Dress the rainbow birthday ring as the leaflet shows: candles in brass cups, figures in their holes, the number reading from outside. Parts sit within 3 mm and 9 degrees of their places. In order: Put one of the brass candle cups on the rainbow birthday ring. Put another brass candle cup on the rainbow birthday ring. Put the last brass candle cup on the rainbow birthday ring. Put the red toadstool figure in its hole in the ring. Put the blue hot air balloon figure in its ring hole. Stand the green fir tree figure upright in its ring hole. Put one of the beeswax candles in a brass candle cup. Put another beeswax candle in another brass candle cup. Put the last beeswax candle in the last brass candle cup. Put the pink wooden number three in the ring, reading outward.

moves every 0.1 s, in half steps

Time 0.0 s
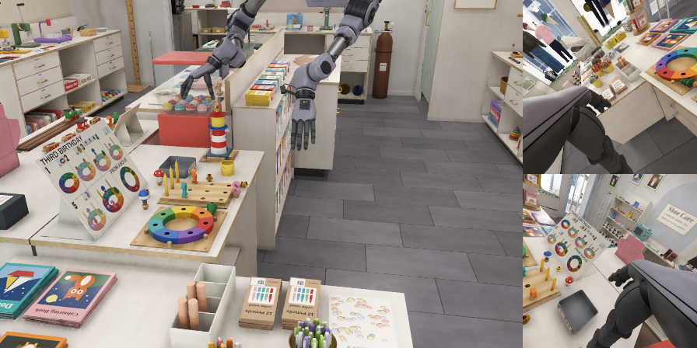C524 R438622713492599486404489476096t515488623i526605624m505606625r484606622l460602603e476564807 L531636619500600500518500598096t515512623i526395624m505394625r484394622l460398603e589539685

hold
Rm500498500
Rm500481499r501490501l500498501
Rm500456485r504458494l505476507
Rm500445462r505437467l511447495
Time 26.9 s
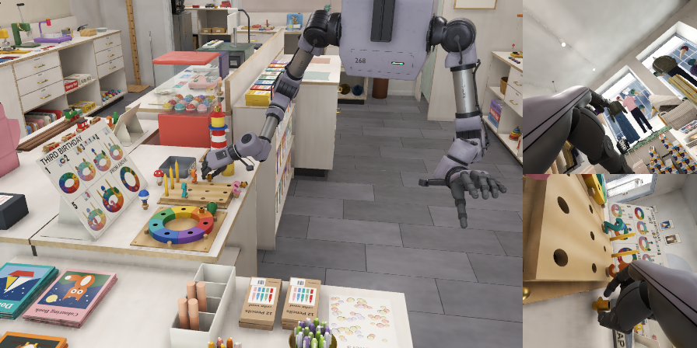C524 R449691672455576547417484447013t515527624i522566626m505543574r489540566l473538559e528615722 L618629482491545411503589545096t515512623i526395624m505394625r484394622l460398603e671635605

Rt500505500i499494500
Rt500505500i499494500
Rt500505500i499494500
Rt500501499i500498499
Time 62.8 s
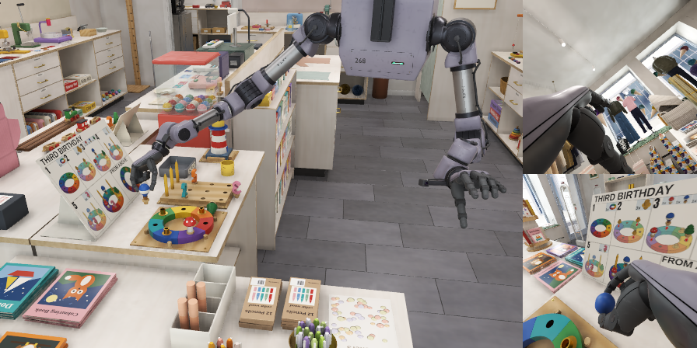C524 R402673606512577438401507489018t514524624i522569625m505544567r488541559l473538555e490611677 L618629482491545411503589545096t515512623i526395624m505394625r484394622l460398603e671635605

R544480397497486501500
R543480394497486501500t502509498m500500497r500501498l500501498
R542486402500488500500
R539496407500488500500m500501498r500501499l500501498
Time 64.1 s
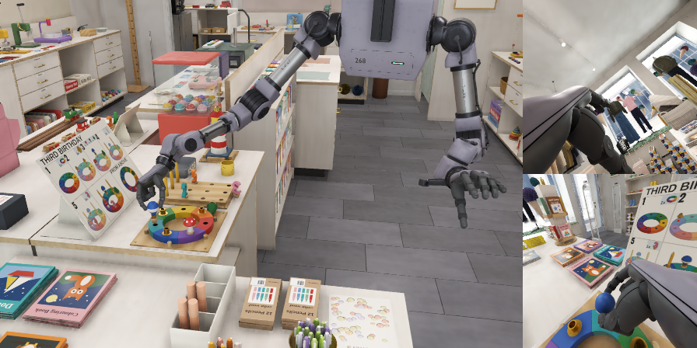C524 R414675578519577439403506477018t514524624i522569625m505545563r488543556l472540551e495615655 L618629482491545411503589545096t515512623i526395624m505394625r484394622l460398603e671635605

R502506496
R503510499
R502512501
R500512500
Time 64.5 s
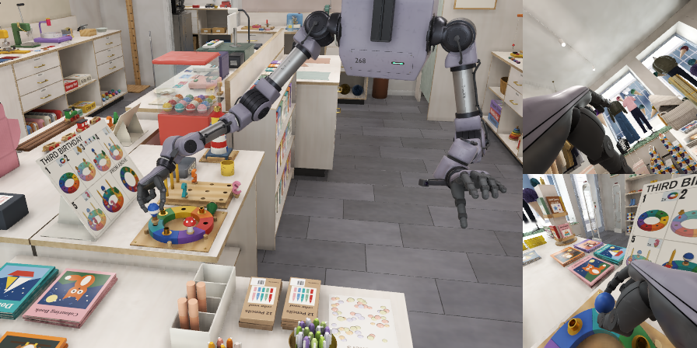C524 R414677578520576439403506477018t516524624i522569625m505545563r488543556l472541551e495615654 L618629482491545411503589545096t515512623i526395624m505394625r484394622l460398603e671635605

R500508500
R500506500
hold
hold
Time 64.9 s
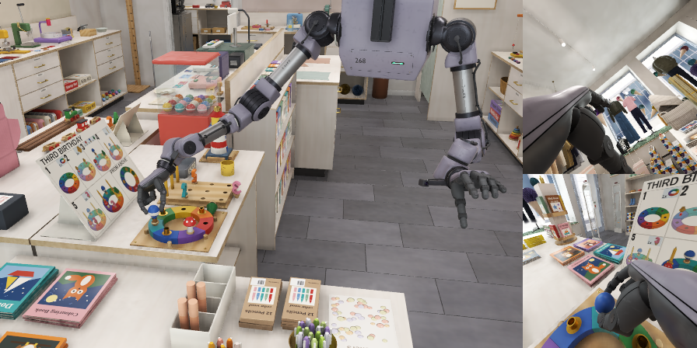C524 R414678577520576438403506477018t515524624i522569625m505545563r488543556l472541551e495614653 L618629482491545411503589545096t515512623i526395624m505394625r484394622l460398603e671635605

hold
R500504500
R500508500
R500508500
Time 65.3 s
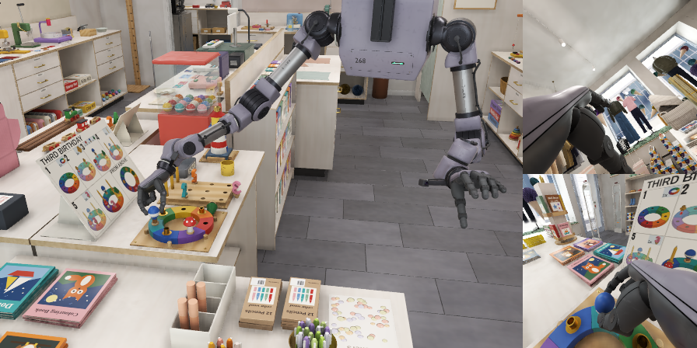C524 R414679577520576438403506477018t515524624i522569625m505545563r488543556l472541551e495614652 L618629482491545411503589545096t515512623i526395624m505394625r484394622l460398603e671635605

R500508500t501506499i500494499
Rt500502500i500498500
Rt500499500i500501500
hold
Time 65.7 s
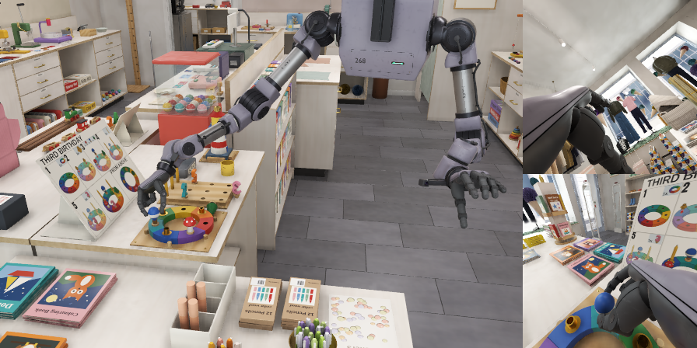C524 R414680577520576438403506477020t515522624i523571626m505545563r488543556l472541551e495614651 L618629482491545411503589545096t515512623i526395624m505394625r484394622l460398603e671635605

Rt500499500i500501500
Rt500499500i500501500
Rt500497500i500503500
Rt500494500i500506500m500499503r500499503l500499502
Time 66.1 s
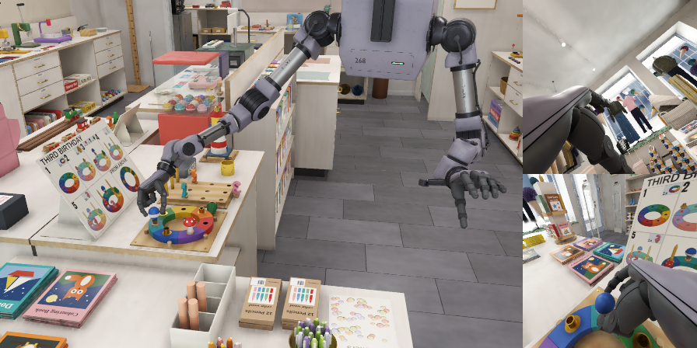C524 R414680577520576439403506477024t515520624i523573626m505545563r488543556l472541551e495614651 L618629482491545411503589545096t515512623i526395624m505394625r484394622l460398603e671635605

Rm500499507r500498506l501498505
Rm500499508r500498506l501498506
Rm500500506r500499505l500498505
Rm500500504r500500504l500499503
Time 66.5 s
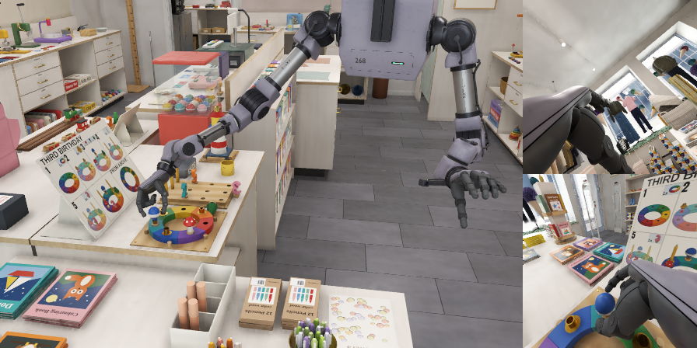C524 R414680577520576439403506477030t515516624i523577626m505543571r489540563l473538558e495614651 L618629482491545411503589545096t515512623i526395624m505394625r484394622l460398603e671635605

Rm500500503r500500503l500500502
hold
Rl500500501
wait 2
R497488510t500499500i500501500
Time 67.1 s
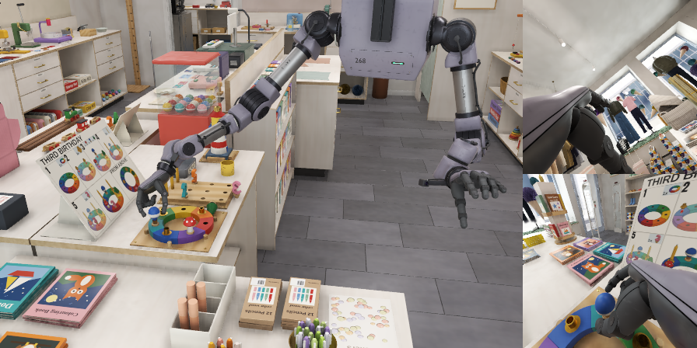C524 R414679577520576438403506477030t515516624i523577626m505543574r489540566l473538560e495614651 L618629482491545411503589545096t515512623i526395624m505394625r484394622l460398603e671635605

R493476521
R492462537502500501500
R499456540508502502500
R518470530520506506500
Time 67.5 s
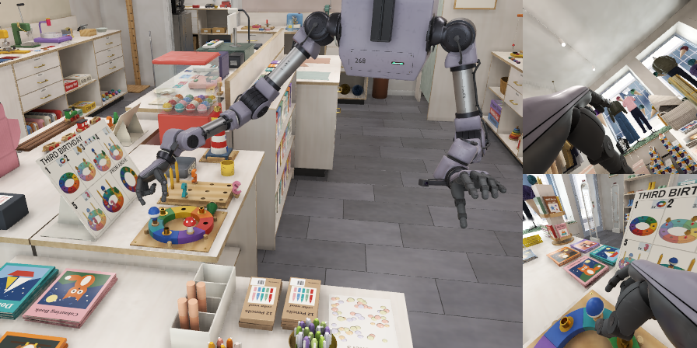C524 R413672585518579442403506478031t515515624i523578626m505543574r489540566l473538560e495616662 L618629483490545411503589545096t515512623i526395624m505394625r484394622l460398603e671635605

R538490518529510508500i500499500
R552502509533512510500
R553506507533512510500
R550506508535512511500
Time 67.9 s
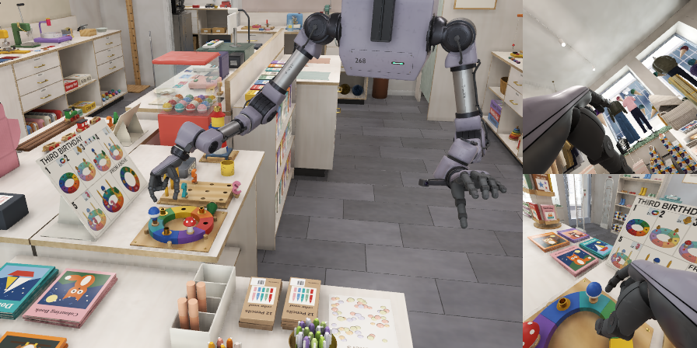C524 R423672588508592461401503488030t515515624i523577626m505543574r489540566l473538560e502622667 L618629482491545411503589545096t515512623i526395624m505394625r484394622l460398603e671635605

R550508508535512511500
R551508506537512510500
R553508507537512510500
R552506504537512510500
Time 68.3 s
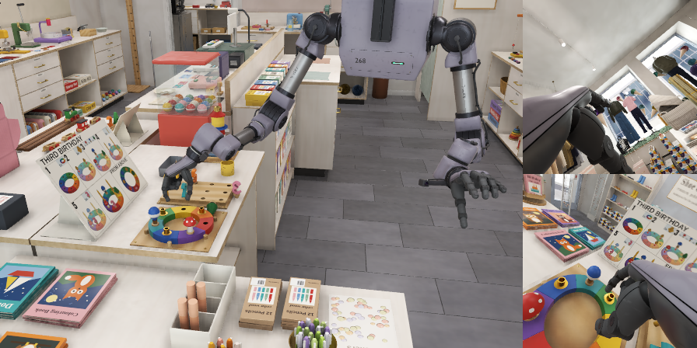C524 R433673591497599486400497497030t515515624i523577626m505543574r489540566l473538560e511627662 L618629482491545411503589545096t515512623i526395624m505394625r484394622l460398603e671635605

R553510507537512510500
R552510504537512510500
R553512507537512510500
R551512506537512510500
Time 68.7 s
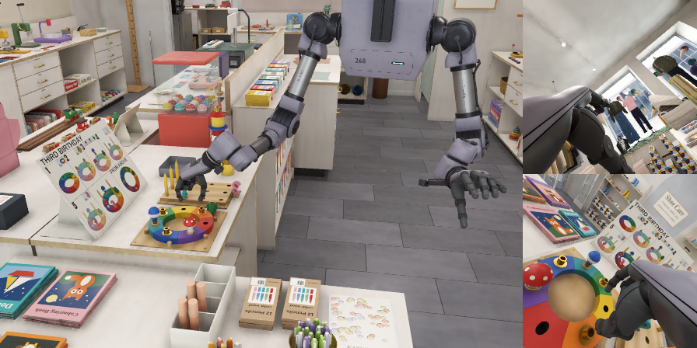C524 R443675593490599512401489505030t515515624i523577626m505543574r489540566l473538560e522631652 L618629482491545411503589545096t515512623i526395624m505394625r484394622l460398603e670635605

R551512506537512510500
R551512506537512510500
R549510505536512509500
R546510506534512509500
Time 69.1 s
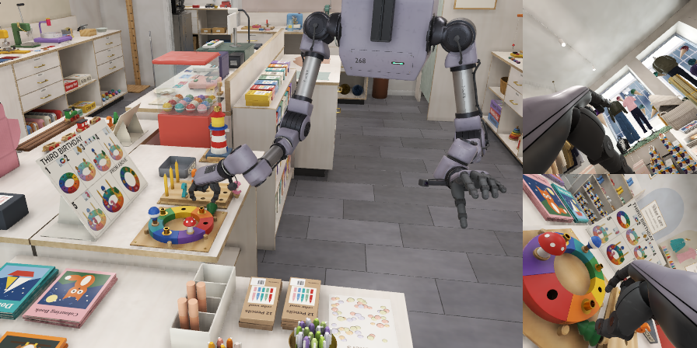C524 R453677596485591539402480509030t515515624i523577626m505543574r489540566l473538560e531631643 L618629482491545411503589545096t515512623i526395624m505394625r484394622l460398603e670635605

R540508505529510508500
R530508507523508507500
R522506505518506505500
hold
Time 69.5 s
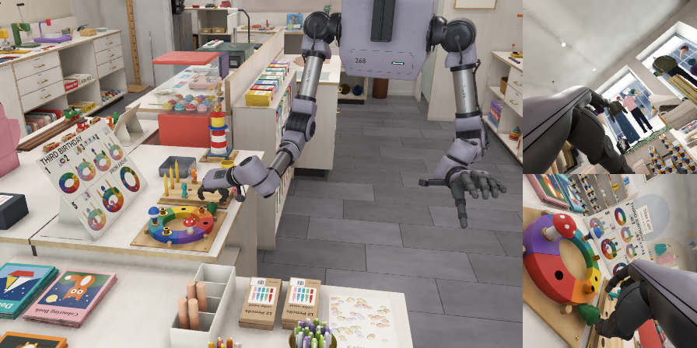C524 R459678597484583553404474511030t515515624i523577626m505543574r489540566l473538560e534630637 L618629482491545411503589545096t515512623i526395624m505394625r484394622l460398603e670635605

R504502500
R500500500500500500500
hold
R500500500
hold
R500506504
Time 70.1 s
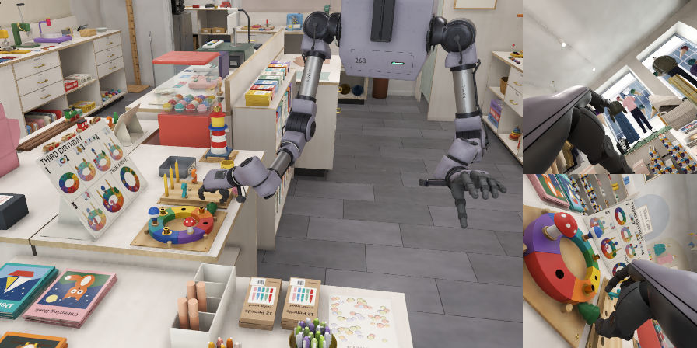C524 R459678597484583553404474511030t515515624i523577626m505543574r489540566l473538560e535630636 L618629482491545411503589545096t515512623i526395624m505394625r484394622l460398603e671635605

R496518512
R494528520502500501500
R494534524
R495534522
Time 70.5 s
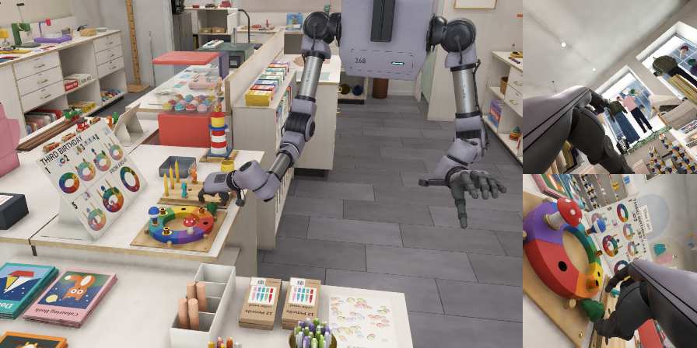C524 R459683601483583554404474511030t515515624i523577626m505543574r489540566l473538560e534630638 L618629482491545411503589545096t515512623i526395624m505394625r484394622l460398603e671635605

R494532520
R493528519t500501500i500499500
R494524517t500505500i499495500m500500499l500500499
R498518512t500501500i500499500m500500501l500499500
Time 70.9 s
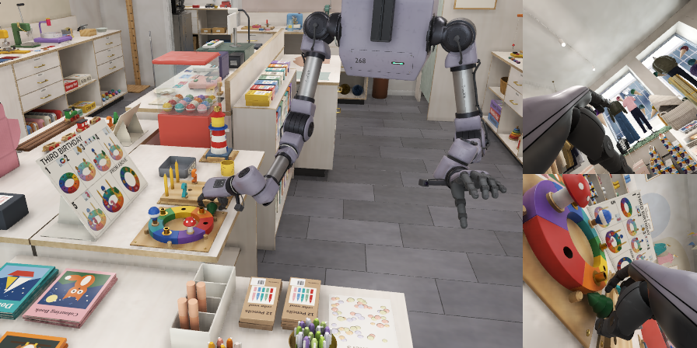C524 R457689605483583554404474511028t515516624i523576626m505543574r489540566l473538559e533631640 L618629482491545411503589545096t515512623i526395624m505394625r484394622l460398603e671635605

Rt500502500i500498500l500500501
Rt500499500i500501500m500500501l500500501
Ri500501500
R500500500
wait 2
Rt500503500i500496500
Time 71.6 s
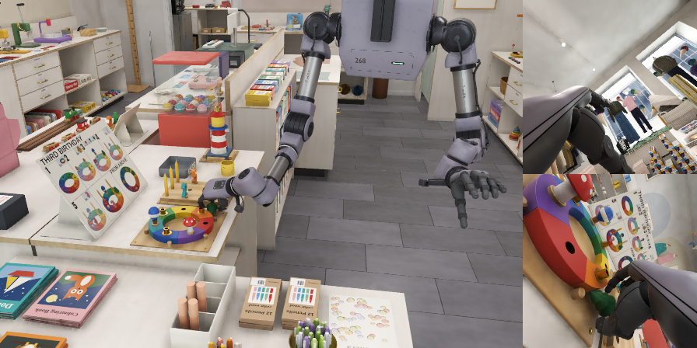C524 R457690605483583554404474511028t515517624i523576626m505543575r489540566l473537560e533631641 L618629482491545411503589545096t515512623i526395624m505394625r484394622l460398603e671635605

Rt500505500i500495500
Ri500495500
Rt500504500i500495500
Rt500504500i500495500
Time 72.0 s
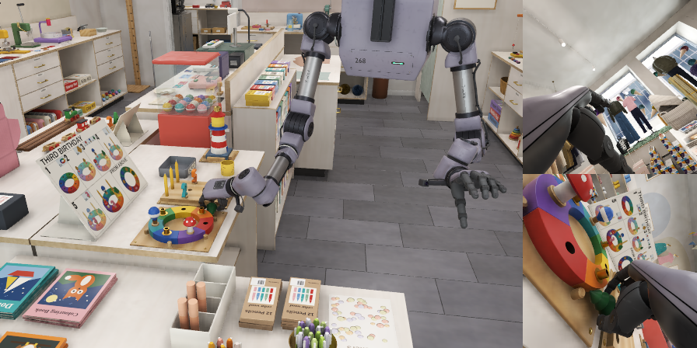C524 R457690605483583554404474511021t515521624i523570626m505543575r489540566l473537560e533631641 L618629482491545411503589545096t515512623i526395624m505394625r484394622l460398603e671635605

Rt500499500i500499500
Rt501504499i500495498m500500499r500500499l500500499
Rt501507499i500493498m500500497r500500497l500500497
hold
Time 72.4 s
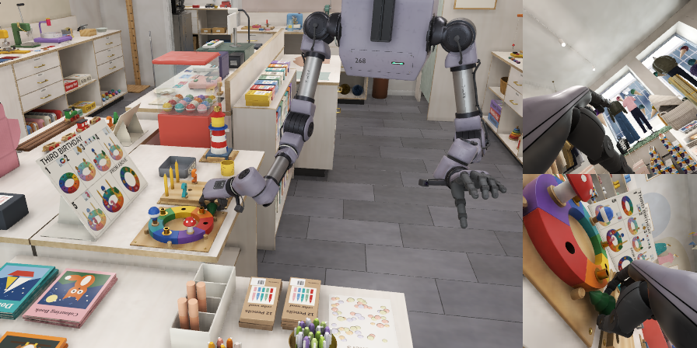C524 R457690605483583554404474511019t515521624i522568625m505543573r489540564l473537559e533631641 L618629482491545411503589545096t515512623i526395624m505394625r484394622l460398603e671635605

Rt501508499i500493499m500500497r500500497l500500497
Rt500505499m500500497r500500497l500500498
Rt500502500i500497500m500500497l500500498
Rm500500497r500501498l500501498
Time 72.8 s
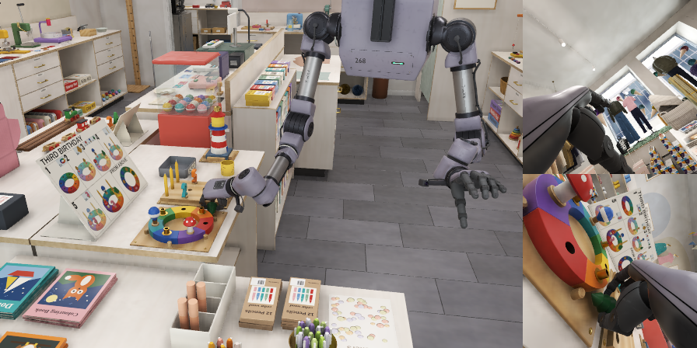C524 R457690605483583554404474511015t515525624i522566625m505543569r489540561l473537556e533631641 L618629482491545411503589545096t515512623i526395624m505394625r484394622l460398603e671635605

R500496500m500501498
R500486500t501504499i500496499r500501500
R500478500
R500474500
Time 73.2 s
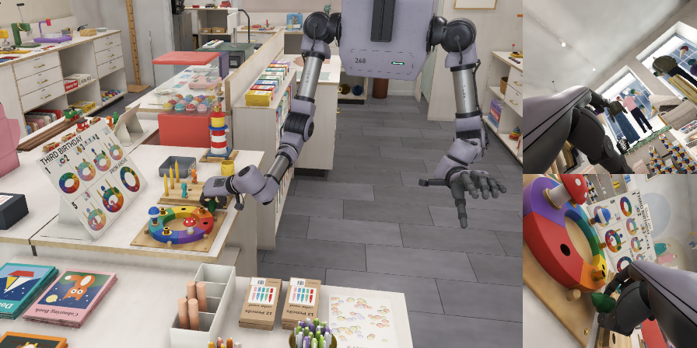C524 R457688605483583554404474511015t515525624i522565625m505544567r488541560l473538554e534632642 L618629482491545411503589545096t515512623i526395624m505394625r484394622l460398603e671635605

R499472502504496497500
R499468502510492494500
R499474502517488489500
R499486502523484485500
